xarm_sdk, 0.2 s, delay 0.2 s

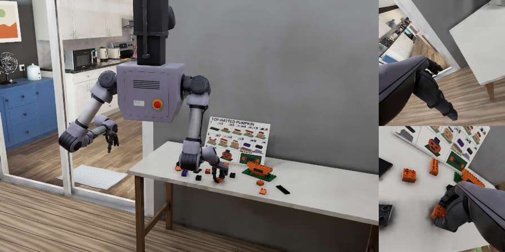R 303 -314 20, 0 0 -100, 82 -58 0, 26, tips 15 26 124, 22 67 125, 5 67 125, -11 40 64, -27 38 57. L 330 350 147, 0 0 -100, -100 0 0, 96, tips 15 12 123, 26 -105 124, 5 -106 125, -16 -106 122, -40 -102 103. Base. Camera -1572 -456 929, 94 16 -30, 18 -98 2
right.set_servo_cartesian([302.9, -314.1, 19.6, 179.8, 0.2, 54.6])
right.set_gripper_position(232)
right.move_thumb(14.9, 26.1, 124.0)
right.move_index(22.3, 67.1, 125.1)
right.move_middle(5.0, 67.4, 124.6)
right.move_ring(-11.3, 39.9, 63.8)
right.move_little(-27.1, 37.8, 57.3)
left.set_servo_cartesian([329.9, 349.8, 147.2, -180.0, 0.0, -89.9])
left.set_gripper_position(850)
left.move_thumb(15.0, 12.0, 123.1)
left.move_index(25.9, -105.4, 124.4)
left.move_middle(5.0, -106.2, 125.3)
left.move_ring(-16.1, -106.4, 121.7)
left.move_little(-39.7, -102.0, 103.2)
base.move(0.0, 0.0, 0.0)

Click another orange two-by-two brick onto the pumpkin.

right.set_servo_cartesian([310.4, -324.3, 35.4, 179.8, 0.1, 54.9])
right.set_gripper_position(93)
right.move_thumb(18.9, 59.4, 110.9)
right.move_index(20.3, 48.1, 119.2)
right.move_middle(5.0, 51.4, 118.6)
right.move_ring(-11.4, 39.9, 59.5)
right.move_little(-27.1, 37.8, 54.6)
left.set_servo_cartesian([330.1, 349.7, 147.3, -180.0, 0.1, -89.9])
left.move_thumb(15.0, 11.9, 123.1)
base.move(0.0, -0.2, 0.0)
